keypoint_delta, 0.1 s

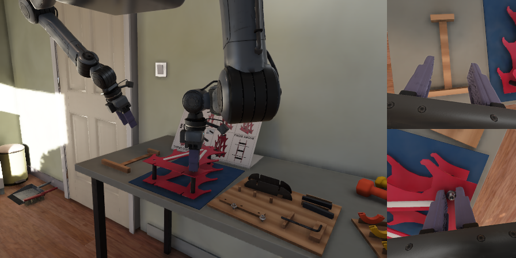R 13 300 739, 0 100 0, -14 0 -99, 16. L -259 225 1003, 35 88 31, 67 0 -74, 53. Base. Camera 400, 1 24 97, 100 -4 0

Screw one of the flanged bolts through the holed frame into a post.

R499501501485500498515500500 L500500500
